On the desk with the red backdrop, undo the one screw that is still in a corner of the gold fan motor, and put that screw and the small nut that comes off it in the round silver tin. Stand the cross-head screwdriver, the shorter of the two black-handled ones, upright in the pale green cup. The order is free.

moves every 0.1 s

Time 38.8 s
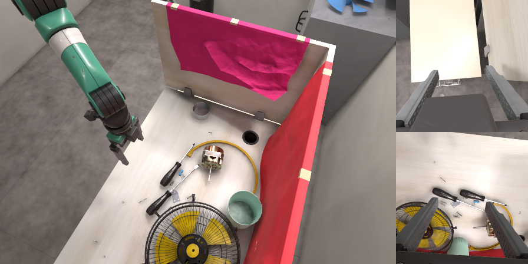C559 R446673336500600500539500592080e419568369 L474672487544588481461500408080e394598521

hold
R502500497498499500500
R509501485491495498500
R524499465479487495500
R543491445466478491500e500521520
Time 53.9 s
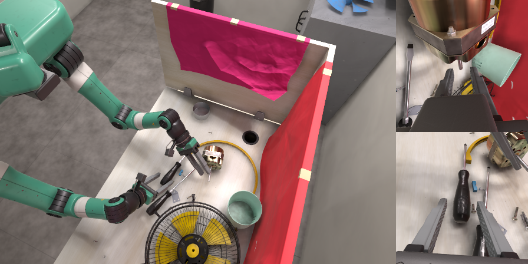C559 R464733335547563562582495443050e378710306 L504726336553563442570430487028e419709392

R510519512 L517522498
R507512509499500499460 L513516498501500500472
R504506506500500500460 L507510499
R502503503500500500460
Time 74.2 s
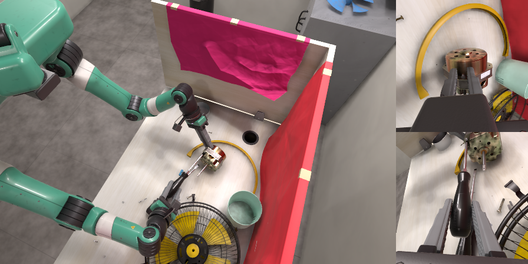C559 R475723324521555581567552447032e406686292 L508723363540581458564442449016e432702397

R505499504 L499503496
R505499504500500501500 L498503496
R505499505499501499500 L498503495
R504500504494501493500 L497502494
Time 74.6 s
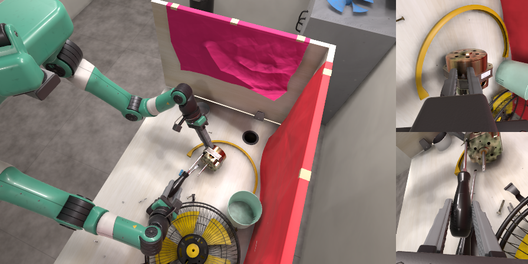C559 R476723324520556581567552448032e407685292 L508723364541581459564442449016e432702397

R504501504488501484500
R504501504481500475500
R504500504475500467500
R504498504472500462500
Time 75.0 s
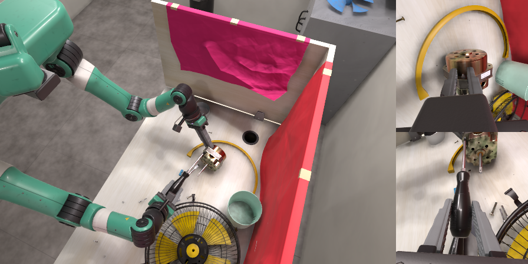C559 R476723324531563571575530440032e400694296 L508723364541582459564442449016e432702397

R503497503470499460500
R503496503469499459500
R503497502469499459500
R502496501469499459500
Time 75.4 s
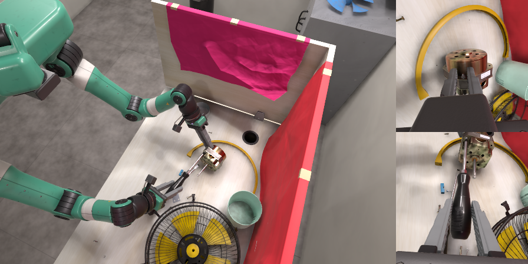C559 R477723324557565550577479440031e387705303 L508723364541582459564442449016e432702397

R502496501468499459500
R502495501468500459500
R502495501469500460500
R501495501477500469500
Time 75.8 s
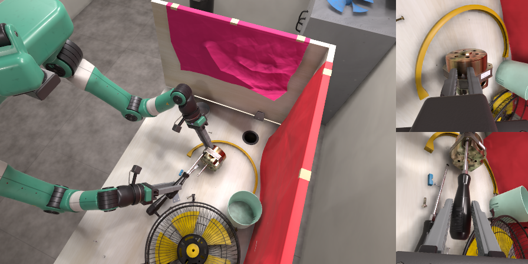C559 R477723324580551532560434454031e371713309 L508723363541582459564442449016e432702397

L498502495
hold
hold
hold
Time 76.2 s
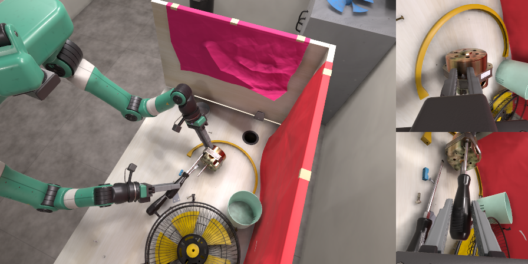C559 R477722324587541526549421463031e365715310 L508723363541581459564442449016e432702397

hold
R499498497 L499503497
R496498494 L500502498
R496498493
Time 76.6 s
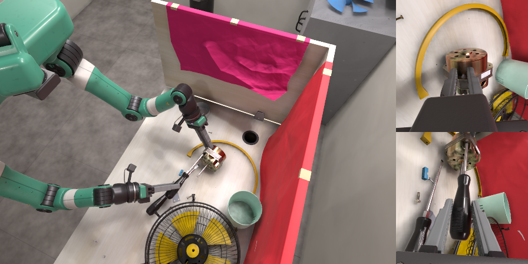C559 R476722323588540526548420464031e365715310 L508723363540581458564442449016e432702397

R496499494500500499500
hold
hold
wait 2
R497500502501500502500
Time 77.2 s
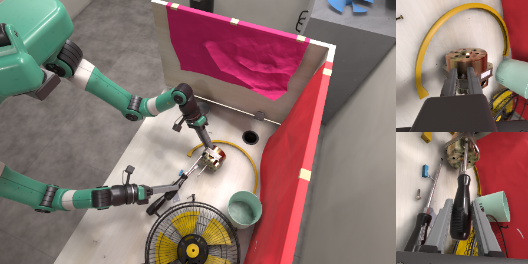C559 R475722322588540526547420464031e364715310 L508723363540581458564442449016e432702397

R493500505503501504500
R485500511507501509500
R479502518511502514500
R477509524515502520500
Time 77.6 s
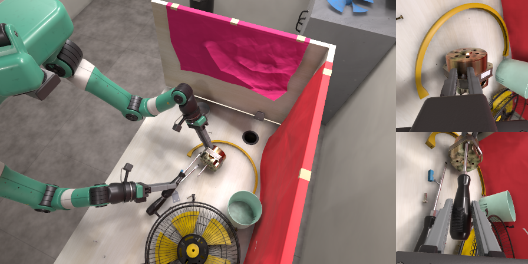C559 R472722325585545528552425459031e363715311 L508723363540582458564442449016e432702397

R480517530517501525500
R484524533520501528500
R487528535521500529500
R488528532519500527500
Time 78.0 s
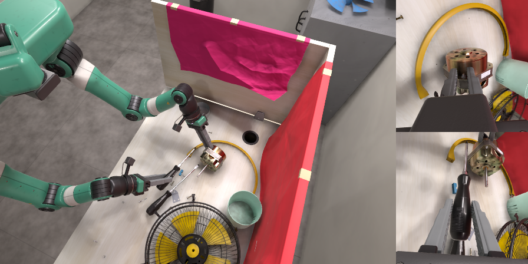C559 R467728334572559537568451446031e367714311 L508723363540582458564442449016e432702397

R490526528516500523500
R493521519511500516500
R496517510
R499511503
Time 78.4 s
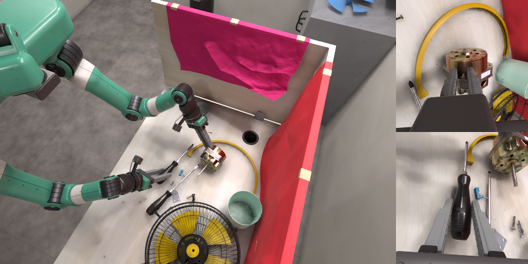C559 R464735342559567545576473441031e371713312 L508723363540582458564442449016e432702397

R500508500501500501510
R500504500500500500508
hold
hold
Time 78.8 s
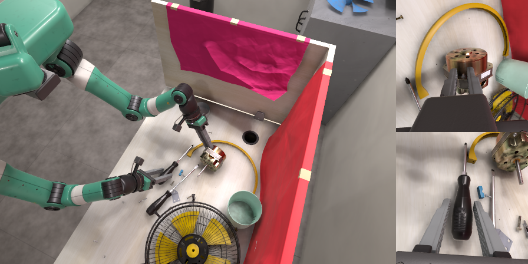C559 R464737342558567546576475440039e371713312 L508723363540582458564442449016e432702397

R500501499
R500501498502500502500
R499501497504500503500
R497502495507500507500
